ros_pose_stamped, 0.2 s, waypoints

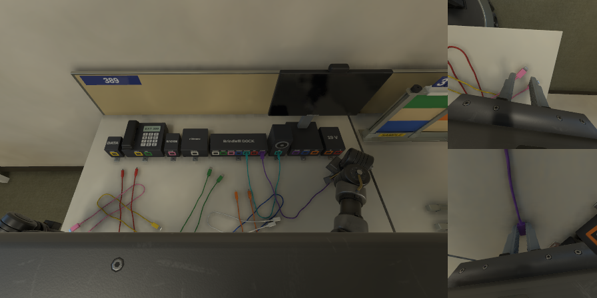R 445 -467 15, 11 -13 -98, 75 66 0, 15. L 195 530 76, 0 0 -100, 17 98 0, 30. Base. Head 0 60. Camera 117 0 829, 50 0 -87, 0 -100 0
right_pose: {position: {x: 0.4451, y: -0.4674, z: 0.0149}, orientation: {x: 0.413, y: 0.907, z: -0.037, w: 0.079}}
right_gripper: {position: 0.0148}
left_pose: {position: {x: 0.1947, y: 0.5300, z: 0.0761}, orientation: {x: -0.088, y: -0.996, z: 0.000, w: 0.002}}
left_gripper: {position: 0.0295}
base: {forward: 0.0000, left: 0.0000, turn_left: 0.000}
head: {pan: 0.001, tilt: 1.046}

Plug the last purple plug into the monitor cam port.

right_pose: {position: {x: 0.4453, y: -0.4675, z: 0.0536}, orientation: {x: 0.413, y: 0.907, z: -0.038, w: 0.080}}
right_gripper: {position: 0.0000}
left_pose: {position: {x: 0.1955, y: 0.5304, z: 0.0762}, orientation: {x: -0.088, y: -0.996, z: -0.001, w: -0.002}}
base: {forward: 0.0004, left: 0.0000, turn_left: 0.001}
head: {pan: 0.000, tilt: 1.044}
